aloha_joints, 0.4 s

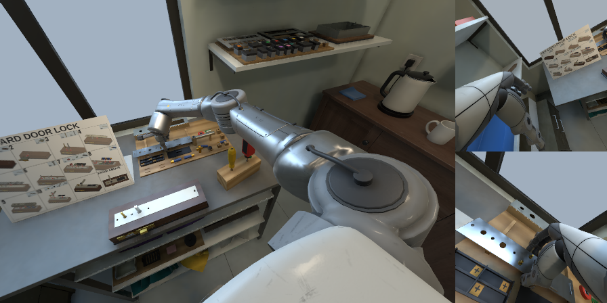R joints 71 32 -82 43 -123 45 -122, 834 -210 28, 3 -1 -100, 96 -26 3, 50, tips 12 13 134, 26 79 136, 7 80 135, -11 44 71. L joints -16 86 59 129 95 -95 32, 405 514 466, 0 0 -100, -100 0 0, 104, tips 9 10 133, 25 -112 135, 7 -113 135, -11 -113 131. Torso joints 720. Base. Head -39 46. Camera 118 -49 660, 54 -44 -72, -63 -78 0
[-0.275, 1.498, 1.030, 2.246, 1.658, -1.659, 0.565, 1.00, 0.009, 0.010, 0.133, 0.025, -0.112, 0.135, 0.007, -0.113, 0.135, -0.011, -0.113, 0.131, 1.240, 0.567, -1.425, 0.747, -2.139, 0.777, -2.138, 0.48, 0.012, 0.013, 0.134, 0.026, 0.079, 0.136, 0.007, 0.080, 0.135, -0.011, 0.044, 0.071, 0.720, 0.000, 0.000, 0.000, -0.678, 0.800]

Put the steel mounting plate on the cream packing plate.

[-0.275, 1.498, 1.030, 2.246, 1.658, -1.659, 0.565, 1.00, 0.009, 0.010, 0.133, 0.025, -0.112, 0.135, 0.007, -0.113, 0.135, -0.011, -0.113, 0.131, 1.240, 0.567, -1.425, 0.746, -2.139, 0.777, -2.138, 0.28, 0.016, 0.049, 0.126, 0.024, 0.063, 0.131, 0.006, 0.065, 0.130, -0.011, 0.044, 0.068, 0.720, 0.000, 0.000, 0.000, -0.678, 0.800]
